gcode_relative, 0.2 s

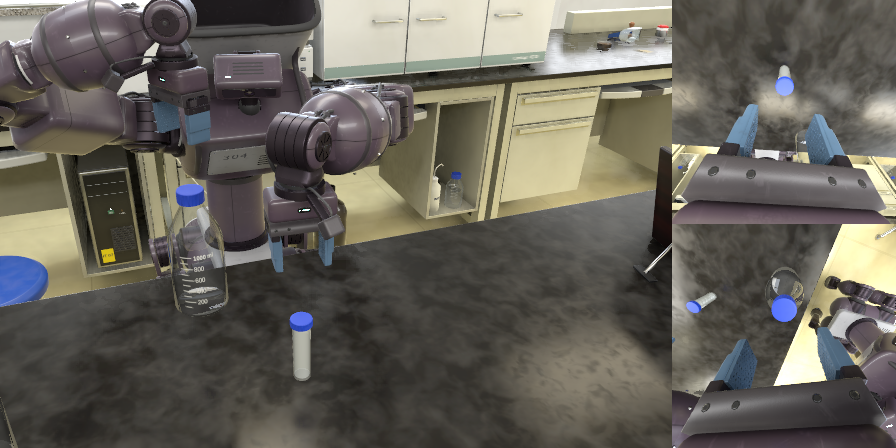R 611 -185 347, 1 0 -100, -90 -44 -1, 76. L 866 -65 229, 2 0 -100, -9 -100 0, 60. Camera 1565 -282 683, -82 32 -48, 35 94 2

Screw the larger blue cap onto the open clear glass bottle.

T1 G91 G1 X1.0 Y-0.1 Z-1.1
